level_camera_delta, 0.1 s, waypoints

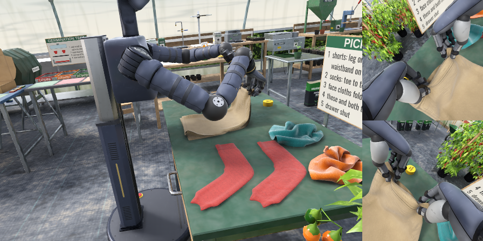R 311 349 1134, -13 98 16, 89 5 46, 0, tips 16 44 123, 23 57 127, 2 49 124, -12 47 122, -27 49 109. L 298 349 1251, -11 98 -18, -95 -5 32, 0, tips 19 -40 124, 22 -55 127, 6 -50 126, -13 -47 122, -28 -49 110. Base. Camera 1317, -3 38 92, 100 9 0

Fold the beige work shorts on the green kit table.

R481489497500500501500t504534480i496473488m503491494r500500500l500501500 L481489498500500500500t501464480i497527488m498512493r500499500 B500500499
